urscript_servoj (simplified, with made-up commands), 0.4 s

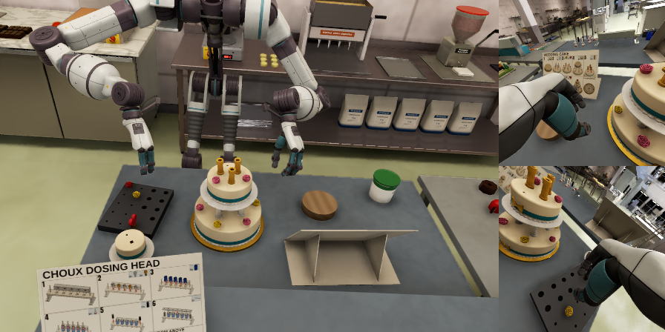R joints 83 56 -80 118 45 -57 45, 658 -153 196, 0 0 -100, 91 42 0, 31, tips 21 32 153, 30 83 155, 5 84 154. L joints 19 37 -3 131 14 -85 70, 593 329 191, 24 -26 -94, -76 -65 -1, 37, tips 22 -29 154, 30 -87 155, 6 -87 154. Torso joints 494. Base. Camera 1684 205 1021, -79 1 -61, -5 100 8
right: servoj([1.4571, 0.9799, -1.3930, 2.0583, 0.7870, -0.9933, 0.7839])
right: rq_move(189)
right: set_thumb([0.021, 0.032, 0.153])
right: set_index([0.030, 0.083, 0.155])
right: set_middle([0.005, 0.084, 0.154])
left: servoj([0.3247, 0.6541, -0.0585, 2.2781, 0.2499, -1.4827, 1.2282])
left: rq_move(175)
left: set_thumb([0.022, -0.029, 0.154])
left: set_index([0.030, -0.087, 0.155])
left: set_middle([0.006, -0.087, 0.154])
set_torso([0.494])
set_base([0.000, 0.000, 0.0000])

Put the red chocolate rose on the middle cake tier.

right: servoj([1.3660, 1.1524, -1.4346, 2.0842, 0.8014, -0.7821, 0.6307])
right: rq_move(190)
right: set_middle([0.006, 0.084, 0.155])
left: servoj([0.3265, 0.6543, -0.0593, 2.2788, 0.2485, -1.4849, 1.2284])
left: set_middle([0.006, -0.086, 0.154])
set_base([0.000, 0.000, 0.0002])
